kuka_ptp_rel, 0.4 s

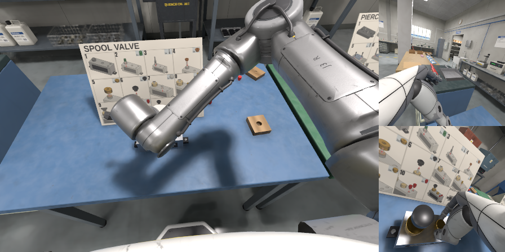R joints 92 20 -99 125 60 -100 155, 477 60 78, -1 2 -100, 89 -46 -2, 12, tips 15 29 135, 18 67 136, 7 48 68, -11 45 61. L joints -29 81 58 144 -135 98 -57, 413 516 329, 75 6 -66, -7 -98 -17, 104, tips 9 10 133, 25 -112 135, 6 -113 135, -11 -113 131. Torso joints 738. Base. Head -6 54. Camera 127 -2 577, 58 -6 -81, -10 -100 0

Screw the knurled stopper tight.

R: PTP_REL {A1 -0.07, A2 -0.22, A3 0.13, A4 0.10, A5 0.29, A6 -0.60, A7 1.16}
R: GRIP(0.0)
R: SET_thumb({thumb_x 0.9, thumb_y 0.6, thumb_z 0.2})
R: SET_ring({ring_x 0.0, ring_y 1.9, ring_z -0.7})
L: PTP_REL {A1 -0.02, A2 -0.06, A3 0.13, A4 0.10, A5 0.05, A6 0.08, A7 -0.03}
